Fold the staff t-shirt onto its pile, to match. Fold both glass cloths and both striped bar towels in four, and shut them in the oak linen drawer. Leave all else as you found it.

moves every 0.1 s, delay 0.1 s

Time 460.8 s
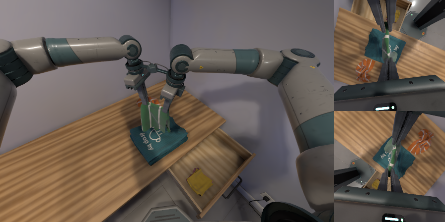C548 R499616356481598509539500592010e596553340 L474617368510599494461499408003e395540326 E494548

B500528580
B500527577
B500525573
L501498498 B500523569
B501521563
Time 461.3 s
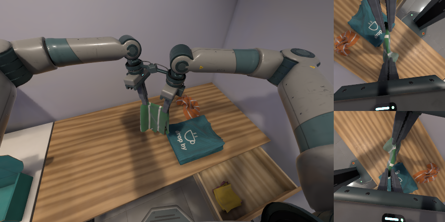C548 R499616356481598509539499592010e596553340 L474617368511599494461499408003e396540327 E494548

B501519556
B501517548
B501514540
B501511531
B500507522
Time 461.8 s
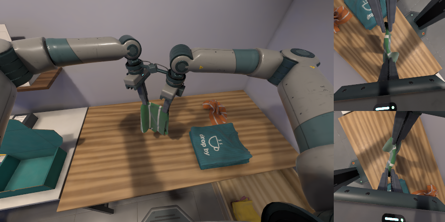C548 R499616356482598509540499592010e596553341 L474617368511599494461499408002e396541327 E494548

B500504512
hold
hold
hold
hold
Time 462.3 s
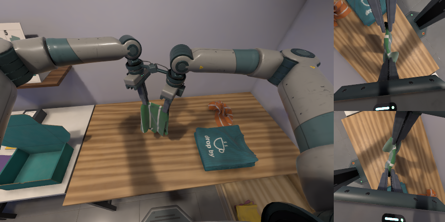C548 R499616356481598509540500592010e595553341 L474617369510599494461499408002e395541327 E494548

hold
hold
hold
E509494
E530482
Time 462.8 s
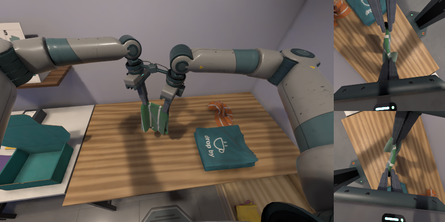C548 R500616356481598509540499592010e597554340 L475617369510599494460499408002e396541328 E494548

E551471
E557468
E542476
hold
hold
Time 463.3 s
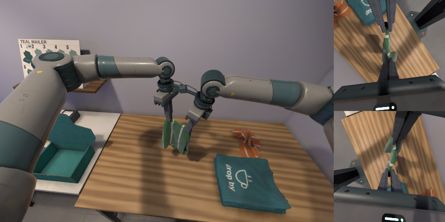C540 R528619351484598513560499580010e618556314 L507619369509599492440499420002e421543347 E508540

hold
hold
hold
hold
hold
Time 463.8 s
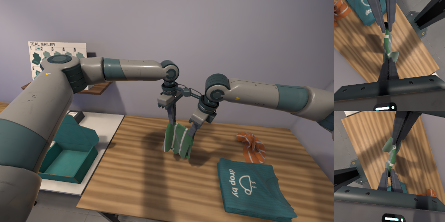C540 R529619351484598513561499580010e619556312 L508619369508599492440499420002e422543347 E508540

hold
hold
hold
L500498499500500500512
L500498499500500500527
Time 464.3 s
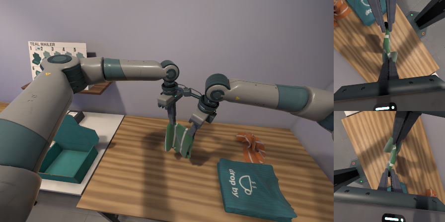C540 R529619351484598513561499580010e619556312 L508619369508599492440499420011e422543347 E508540

L500497498
L499495498
L498491500
R500498499 L496488503
R500497499500502499500 L490488504500497499500
